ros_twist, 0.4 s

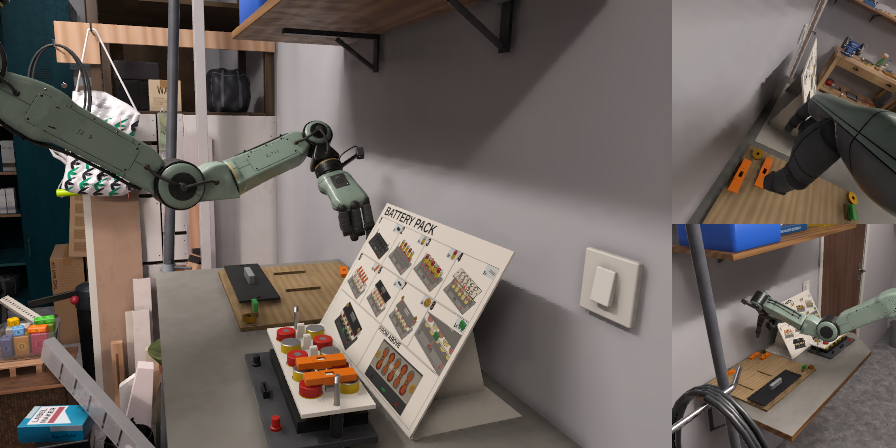R 642 -468 170, 18 -17 -97, -67 -75 0, 58, tips 19 4 149, 20 108 150, 8 53 90, -13 49 80. Base. Camera -422 -1006 453, 85 49 -20, 50 -87 2

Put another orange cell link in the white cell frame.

twist: {linear: {x: 0.000, y: 0.000, z: -0.150}, angular: {x: 0.00, y: 0.00, z: 0.00}}
gripper: {position: 0.058}
thumb: {thumb_x: 0.000, thumb_y: 0.000, thumb_z: 0.000}
index: {index_x: 0.000, index_y: 0.000, index_z: 0.000}
middle: {middle_x: 0.000, middle_y: 0.000, middle_z: 0.000}
ring: {ring_x: 0.000, ring_y: 0.000, ring_z: 0.000}
cmd_vel: {linear: {x: 0.000, y: 0.000}, angular: {z: 0.000}}
